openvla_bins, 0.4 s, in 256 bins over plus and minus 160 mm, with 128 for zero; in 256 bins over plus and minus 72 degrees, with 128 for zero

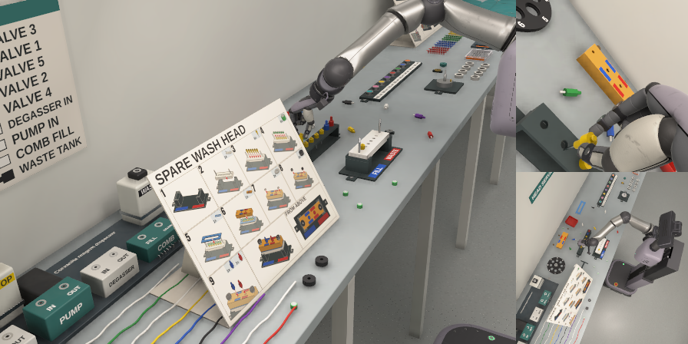R 114 -100 1547, 5 89 46, -85 -20 48, 3, tips 13 28 104, 13 50 105, 6 37 54, -9 35 48. Base. Camera 711, -5 -89 -45

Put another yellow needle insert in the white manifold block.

190 116 113 129 127 130 0 129 129 128 128 128 128 128 128 128 128 128 128 128 128 128
